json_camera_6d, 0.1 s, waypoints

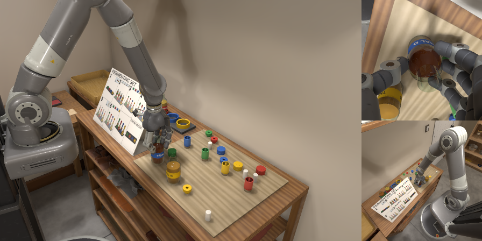R -99 105 1210, 2 84 54, 48 -48 73, 49, tips 0 -32 174, 30 27 176, 0 40 178, -30 23 175. Base. Camera 796, 1 -86 -50
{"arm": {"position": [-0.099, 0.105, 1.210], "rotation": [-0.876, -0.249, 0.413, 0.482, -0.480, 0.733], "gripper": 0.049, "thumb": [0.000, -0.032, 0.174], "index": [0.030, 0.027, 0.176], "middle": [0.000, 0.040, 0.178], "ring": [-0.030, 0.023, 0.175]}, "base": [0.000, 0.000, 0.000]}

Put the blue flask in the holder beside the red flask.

{"arm": {"position": [-0.095, 0.062, 1.192], "rotation": [-0.869, -0.255, 0.424, 0.495, -0.476, 0.728], "gripper": 0.034, "thumb": [0.000, -0.002, 0.162], "index": [0.030, 0.013, 0.172], "middle": [0.000, 0.009, 0.170], "ring": [-0.030, 0.015, 0.173]}, "base": [0.000, 0.000, -0.001]}
